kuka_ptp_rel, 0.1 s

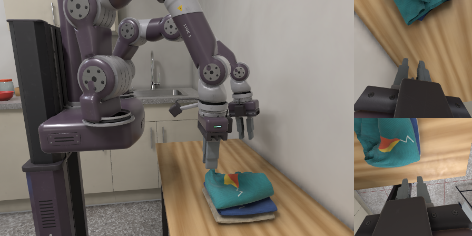R joints 21 -10 56 106 7 29 -26, 309 -270 170, -1 7 -100, -1 -100 -7, 20. L joints -26 28 47 56 0 41 -105, 507 -32 152, 13 -6 -99, -74 65 -14, 23. Torso joints 734. Base. Camera 149 -835 421, 13 96 -23, 99 -14 -1

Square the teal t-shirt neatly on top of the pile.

L: PTP_REL {A1 -0.46, A2 0.19, A3 -0.16, A4 -0.14, A5 -0.48, A6 0.14, A7 2.55}
L: GRIP(40.6)
